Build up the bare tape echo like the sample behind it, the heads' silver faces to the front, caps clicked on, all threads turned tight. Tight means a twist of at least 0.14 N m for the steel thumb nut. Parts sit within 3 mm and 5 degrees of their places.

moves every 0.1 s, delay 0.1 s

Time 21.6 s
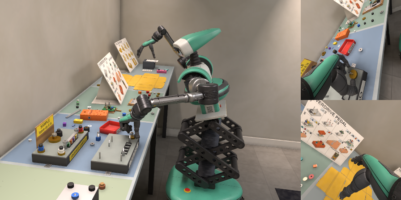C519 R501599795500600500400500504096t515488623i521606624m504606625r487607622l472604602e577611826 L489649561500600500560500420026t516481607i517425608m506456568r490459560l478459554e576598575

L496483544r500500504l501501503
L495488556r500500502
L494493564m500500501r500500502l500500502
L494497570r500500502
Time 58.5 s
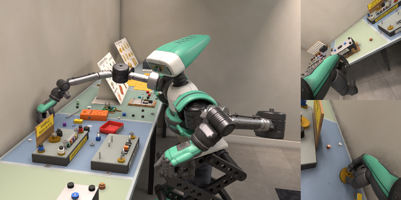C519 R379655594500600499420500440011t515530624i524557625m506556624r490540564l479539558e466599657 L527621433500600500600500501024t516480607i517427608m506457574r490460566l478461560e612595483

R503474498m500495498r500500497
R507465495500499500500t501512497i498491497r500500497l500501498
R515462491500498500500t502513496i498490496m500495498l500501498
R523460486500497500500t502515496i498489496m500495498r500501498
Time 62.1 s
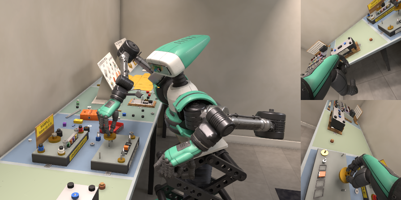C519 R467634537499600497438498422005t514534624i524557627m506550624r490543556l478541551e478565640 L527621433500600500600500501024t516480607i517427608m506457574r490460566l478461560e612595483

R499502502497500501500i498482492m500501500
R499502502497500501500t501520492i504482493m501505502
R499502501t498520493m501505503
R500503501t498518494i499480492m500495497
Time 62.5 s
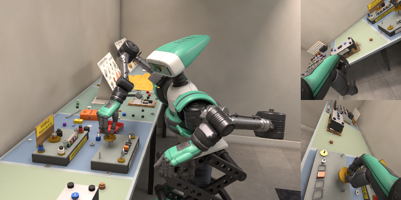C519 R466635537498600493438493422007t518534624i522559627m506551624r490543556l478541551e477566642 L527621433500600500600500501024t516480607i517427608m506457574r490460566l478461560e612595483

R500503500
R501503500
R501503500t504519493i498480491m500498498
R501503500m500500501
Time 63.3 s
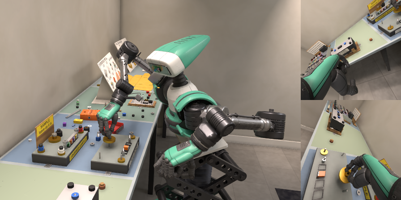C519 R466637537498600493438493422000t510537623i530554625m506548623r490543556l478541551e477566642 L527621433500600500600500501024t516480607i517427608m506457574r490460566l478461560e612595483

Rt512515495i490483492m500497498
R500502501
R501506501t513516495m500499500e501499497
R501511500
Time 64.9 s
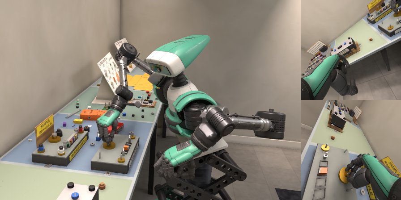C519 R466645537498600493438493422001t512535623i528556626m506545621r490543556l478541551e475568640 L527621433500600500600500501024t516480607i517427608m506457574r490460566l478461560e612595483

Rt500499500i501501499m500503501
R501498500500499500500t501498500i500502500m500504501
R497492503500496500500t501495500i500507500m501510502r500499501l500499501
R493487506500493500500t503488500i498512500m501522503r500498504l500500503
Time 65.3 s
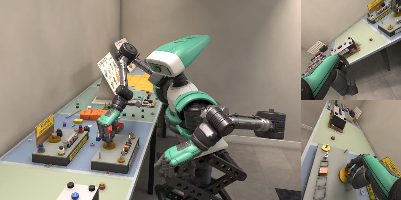C519 R466644537498600493438493421005t512532623i530558626m506548621r490543556l478541551e475568640 L527621433500600500600500501024t516480607i517427608m506457574r490460566l478461560e612595483

R486486512501486501500t502489501i496512500m501521503l501499503
R481490517502479501500t502494501r500499507l501499506
R477494519502473501500t501500501i497503500
R476498520502468501500i497501500m499501501r500500504l500500503e483546529
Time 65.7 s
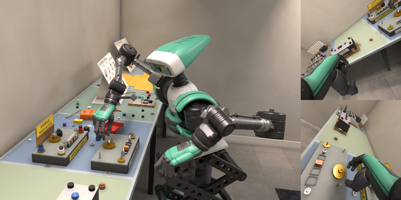C519 R461640542498600494457494410033t514522624i526570626m507570624r490541562l478540556e474571648 L527621433500600500600500501024t516480607i517427608m506457574r490460566l478461560e612595483

R475502521503464501500t501501500r500500502l500500502e481559524
R474506523503461501500r500500502e484557513
R475511522503462501500
R478516519502466500500
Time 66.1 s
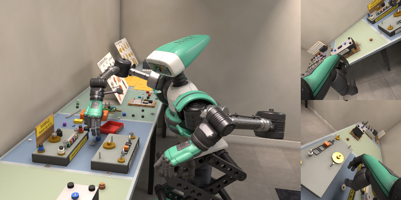C519 R451640551500600497504497400032t515523624i524571626m506570625r490541565l478540559e468591658 L527621433500600500600500501024t516480607i517427608m506457574r490460566l478461560e612595483

R484518514502474500500l501499501
R490519509502483500500
R495515505501491501500
R498510502
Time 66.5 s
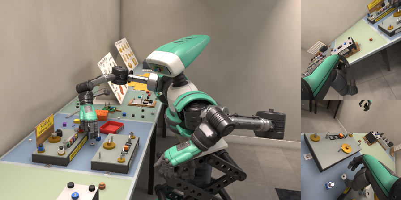C519 R445648556501600500536499407032t515523624i524571626m506570625r490541566l479539560e466602655 L527621433500600500600500501024t516480607i517427608m506457574r490460566l478461560e612595483

hold
R500501500
hold
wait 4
R500509500
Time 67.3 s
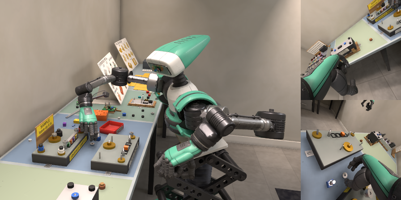C519 R445649556500600500537500407032t515523624i524571626m506570625r490541566l479539560e465603655 L527621433500600500600500501024t516480607i517427608m506457574r490460566l478461560e612595483

R500518499e499505498
R500523499e499507499
R500520500e499506499
R500513500
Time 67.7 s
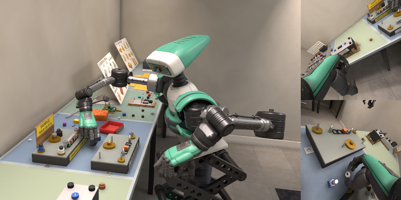C519 R444656556500600500537500407032t515523624i524571626m506570625r490541566l479539560e465605655 L527622433500600500600500501024t516480607i517427608m506457574r490460566l478461560e612595483

hold
hold
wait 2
Rt500505500i500494500m500495500
hold
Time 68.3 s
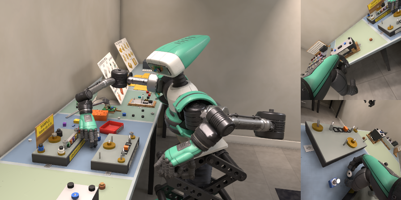C519 R444658556500600500537500407032t515523624i524570626m506570625r490541566l479539560e465606655 L527621433500600500600500501024t516480607i517427608m506457574r490460566l478461560e612595483

Ri500494500m500495500
Rt500506500i500494500m500495500
Rt500506500i500494500m500495500
Rt500506500i500494500m500495500
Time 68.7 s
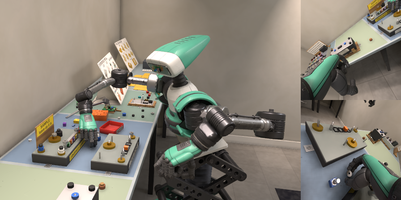C519 R444658556500600500537500407023t515526625i524564626m506564625r490541566l479539560e465606655 L527621433500600500600500501024t516480607i517427608m506457574r490460566l478461560e612595483

Rt500507500i500494500m500495500
R501502500t500505499m500495500
Ri500498499m500499500
Rt500509497i499497498m500498498r500500499l500500499
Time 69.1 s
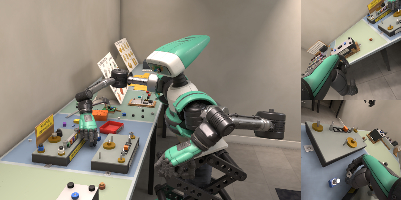C519 R444658556500600500537500407016t515528626i524558626m506559626r490541566l479539560e465606655 L527621433500600500600500501024t516480607i517427608m506457574r490460566l478461560e612595483

Rt501514497i499495498m500497498r500500497l500500498
Rt502517495i498494498m500495497l501500497
R500497500t502515496r500500497
R500489499i498493498r500500497l501501497
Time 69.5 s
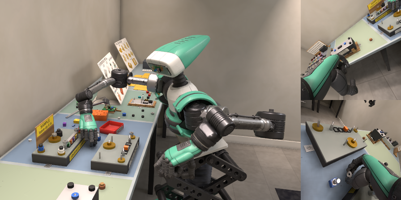C519 R444658556500600500537500407014t515529625i524558626m506559625r490541564l479539558e465606655 L527621433500600500600500501024t516480607i517427608m506457574r490460566l478461560e612595483

R501478499500502500500m500494498
R502470498500503500500t501510498i499494498m500495498r500500497l500500498
R505464496500505500500r500500497l500500498
R509460493500506500500l500500498e503478500
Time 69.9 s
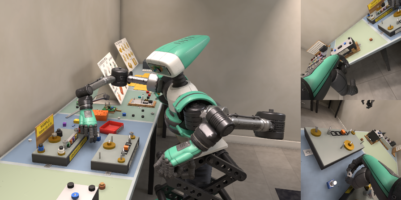C519 R445651556500600500535500406014t515530625i524558626m506560625r490540561l479540555e465603655 L527621433500600500600500501024t516480607i517427608m506457574r490460566l478461560e612596483

R515461488500508500500r500501497l500501498e503475497
R521464482500509500500e503475493
R529473476500510500500e503477490
R533482472500510500500t502511497r500501499l500501499e503478486
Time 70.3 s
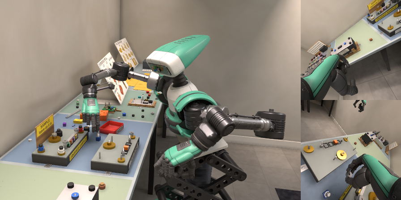C519 R450636551500600500525500403014t515530625i524558626m506559625r490541558l479540553e466594654 L527621433500600500600500501024t516480607i517427608m506457574r490460566l478461560e612595483

R534494472500508500500e502483483
R531503474500506500500e501489482
R524508480499504500500e501492487
R515511487
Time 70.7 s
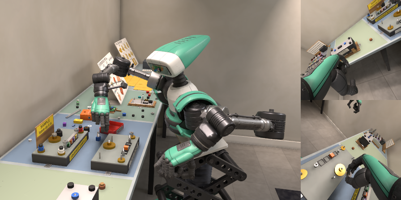C519 R463632540500600500514500401014t515530625i524558626m506559625r490542557l478541552e467587647 L527622433500600500600500501024t516480607i517427608m506457574r490460566l478461560e612595483

R507511494
R503507498
R501504500
hold
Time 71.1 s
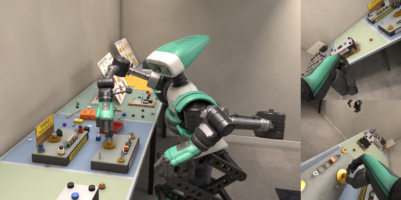C519 R467636536500600500512500401014t515530625i524558626m506559625r490542557l478541552e467587644 L527621433500600500600500501024t516480607i517427608m506457574r490460566l478461560e612595483

hold
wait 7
R500501500500501499500
R500502499
R500503499500500499500
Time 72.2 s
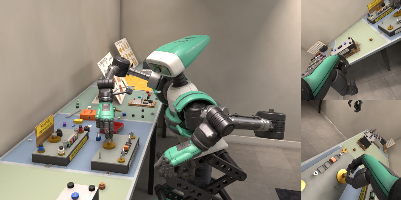C519 R467637536500600499512499401014t515530625i524558626m506559625r490542557l478541552e467587645 L527621433500600500600500501024t516480607i517427608m506457574r490460566l478461560e612595483

R501502499500500499500
R501502500500500499500
R500502500
R500503500
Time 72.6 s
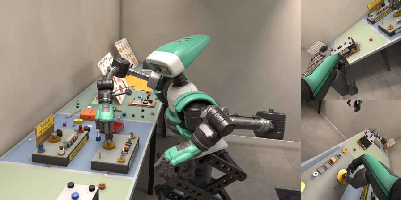C519 R467638536502600499511499401014t515530625i524558626m506559625r490542557l478541552e466588644 L527621433500600500600500501024t516480607i517427608m506457574r490460566l478461560e612595483

R500504500
R500504500
R500504500
hold
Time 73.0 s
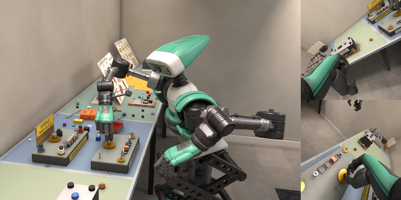C519 R467640536502600499511499401014t515530625i524558626m506559625r490542557l478541552e466589644 L527621433500600500600500501024t516480607i517427608m506457574r490460566l478461560e612595483

hold
hold
R501502500t501508498i500496499m500496499
R500504500t500503500i500499500m500499500
R500504501t500499500i500501500m500501500
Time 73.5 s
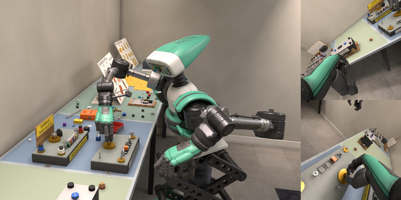C519 R467640536502600499511499401014t515530625i524558626m506560625r490542557l478541552e466589644 L527621433500600500600500501024t516480607i517427608m506457574r490460566l478461560e612595483

R499501501t500499500i499501500
R493501505500500501500t500498500i499502500m500502500
R485501508501500502500t500498500i500502500m500502500
R480501510t500496499i500503499m500504499
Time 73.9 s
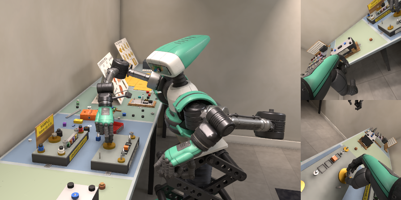C519 R466641536501600499511499401018t515528625i524561626m507561626r490542557l478541552e466590645 L527621433500600500600500501024t516480607i517427608m506457574r490460566l478461560e612595483

R482501507t500498500i499498498
R495501492i498494498m500502500e500498491
R509500479i498493498
R519499483t500501500i499500500r500499502l500499502
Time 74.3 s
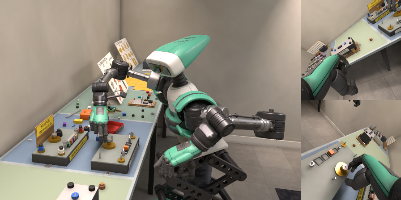C519 R460642538500600500511500401025t515525625i524565626m507565625r490542557l478541552e466591645 L527621433500600500600500501024t516480607i517427608m506457574r490460566l478461560e612595483

R520500497t500502499i500502500r500499504l500499504
R520499504t500502499l500499503
R521499502t504504499
R517499506t505506499r500500502l500500502
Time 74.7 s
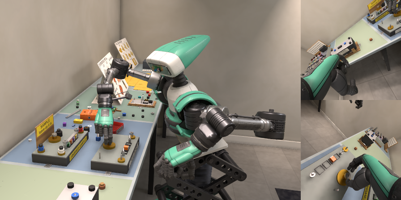C519 R467642534500600501511501401027t511523625i523565625m507565625r490541560l478540555e466589642 L527622433500600500600500501024t516480607i517427608m506457574r490460566l478461560e612595483

R509499512t505507499r500500502e502496514
R499500515t501502500e502497516
R492500511r500500502l501500502
R481501504r500500502
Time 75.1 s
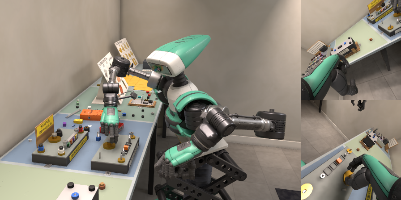C519 R472641538500600500511500401021t516529624i523566625m507565625r490541562l478540557e467587646 L527621433500600500600500501024t516480607i517427608m506457574r490460566l478461560e612595483

R471501499
R469501501t499500500r500500502l500499501
R477501503m499495498
R493500492i499493499m500499499r500499501
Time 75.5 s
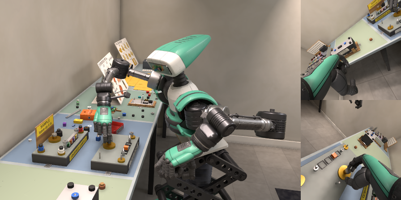C519 R463642538500600500512500401025t516528624i524571626m507566626r490541564l479540558e466590646 L527622433500600500600500501024t516480607i517427608m506457574r490460566l478461560e612595483

R509499478i500494499e500495479
R519499482i500498500m500501501l501500501e501492484
R520499497i500501500e502492499
R520499504i500501500e502494505
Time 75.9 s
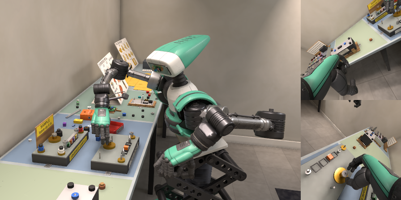C519 R464642533500600500511500401022t514528624i524564625m507565625r490540565l478539559e466590641 L527622433500600500600500501024t516480607i517427608m506457574r490460566l478461560e612595483

R522499502t505502500e502493501
R518499506t507505500e502494506
R509500512t506507499e502496514
R498499514t502503500e501500516
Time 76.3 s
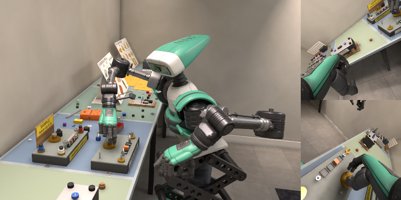C519 R471642535500600500512500401024t514526625i524565625m506565626r490540566l479539560e467587642 L527621433500600500600500501024t516480607i517427608m506457574r490460566l478461560e612595483

R492500511t499500500e500503510
R481501504e498507503
R471500499m500498499
R470502501m499494498
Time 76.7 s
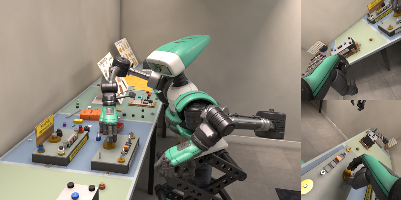C519 R469641539500600500512500401024t516529624i524565625m507570627r490540566l479539560e467588646 L527621433500600500600500501024t516480607i517427608m506457574r490460566l478461560e612595483

R477500503
R493500492i499493499m500499500
R509499479
R519499482i500499500m500501500r500500501
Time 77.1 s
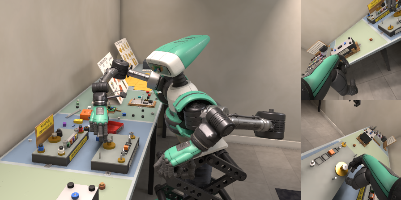C519 R460642538500600500511500401022t515529624i524566625m506565625r490540566l479539560e466591645 L527621433500600500600500501024t516480607i517427608m506457574r490460566l478461560e612595483

R520499497e502492498
R520500504e503490505
R522500502t505502500
R518499505t507505500
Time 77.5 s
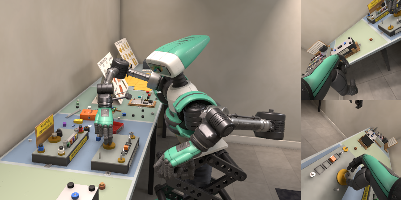C519 R467642534500600501511501401026t510524625i524565625m506565625r490540566l479539560e466588642 L527622433500600500600500501024t516480607i517427608m506457574r490460566l478461560e612595483

R510500512t506507499
R498500515t502503499
R493500512t499500500
hold
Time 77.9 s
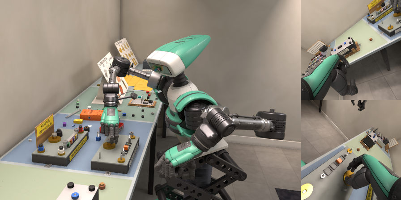C519 R472642538500600500511500401021t517529624i524565625m506566625r490540566l479539560e467587646 L527622433500600500600500501024t516480607i517427608m506457574r490460566l478461560e612595483

hold
Rm500496499
Rm500495499
hold
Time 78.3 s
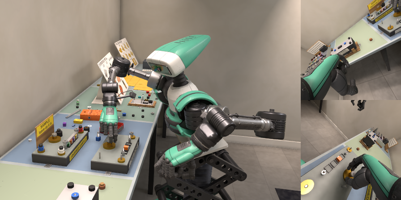C519 R471642539500600500512500401023t515528625i524565625m507569626r490540566l479539560e467588647 L527621433500600500600500501024t516480607i517427608m506457574r490460566l478461560e612595483

R491500500m499494499
R477501498m499493498
R469501500
R472501504m499491497e499504501
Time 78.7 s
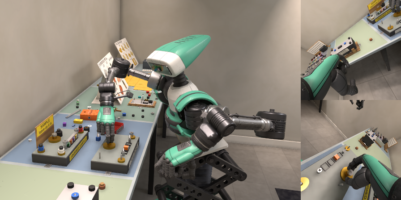C519 R466642538500600500512500401024t515528625i525568626m507567626r490540566l479539560e466589646 L527621433500600500600500501024t516480607i517427608m506457574r490460566l478461560e612595483

R485500498m500499500
R502500483i498492499m500503501
R515500479i499497499
R519500491
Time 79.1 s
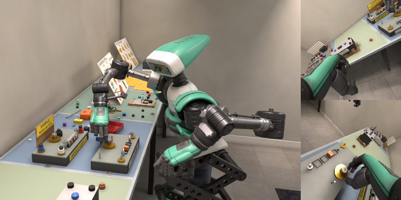C519 R462642535500600500511500401021t515528625i523565626m506564625r490540566l479539560e466590643 L527621433500600500600500501024t516480607i517427608m506457574r490460566l478461560e612595483

R519499502i500501500
R522499502
R521499503t506503499e502493503
R514500509t507506499e502495511
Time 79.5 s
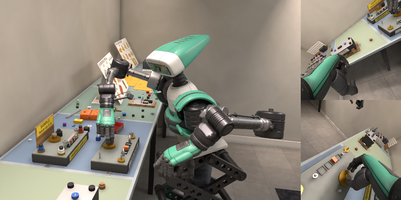C519 R469642534500600500511500401027t512523625i523565625m506565625r490540566l479539560e466588642 L527621433500600500600500501024t516480607i517427608m506457574r490460566l478461560e612595483

R503500515t504506499e502497516
R496499513t500501500
R487500508
R475501501t498499500
